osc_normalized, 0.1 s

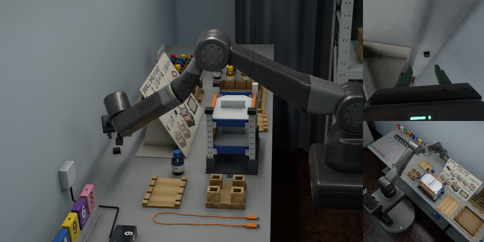R 816 -152 121, 22 -62 -75, 94 34 0, 58. Base. Camera 283 1454 936, 17 -89 -42, -98 -17 -5

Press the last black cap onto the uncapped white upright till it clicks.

[0.044, -0.091, -0.083, 0.000, 0.000, 0.000, -0.05, 0.000, 0.000, 0.000]
